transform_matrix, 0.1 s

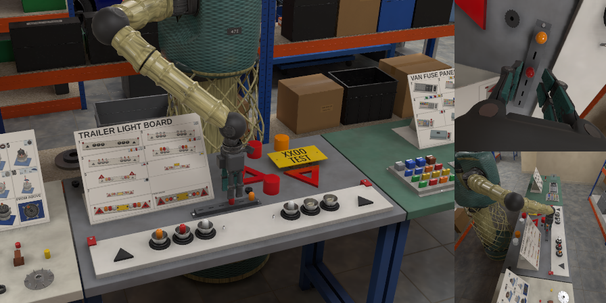R 753 -226 74, 0 0 -100, 100 -2 0, 40. Base. Camera 2150 -791 1058, -81 32 -49, 36 93 1
matrix: 0.016 1.000 0.005 0.753 1.000 -0.016 0.002 -0.226 0.002 0.005 -1.000 0.074; gripper: 0.040
base: 0.000 0.000 0.000

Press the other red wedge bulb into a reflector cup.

matrix: 0.016 1.000 0.005 0.754 1.000 -0.016 0.002 -0.227 0.002 0.005 -1.000 0.060
